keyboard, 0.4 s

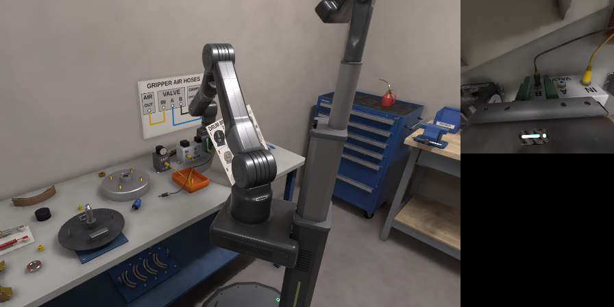R -99 643 1339, -5 100 5, -74 0 -68, 27. Base. Camera 1568, 2 45 89, 100 -4 0

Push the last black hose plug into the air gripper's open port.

> a20 r46 s40 i5 q6 j2
